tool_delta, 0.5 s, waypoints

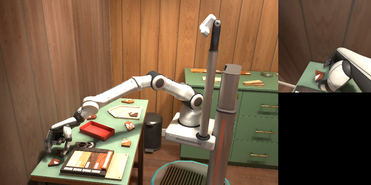R -420 814 1101, -13 83 -54, -98 -1 22, 36, tips 21 27 177, 21 107 178, 9 62 105, -14 57 94, -31 56 84. Base. Camera 874, 0 40 92, 100 -1 0

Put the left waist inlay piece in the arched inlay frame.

R496498541499501501499t500500500i500499499m500500499r500500500l501500499 B500500500
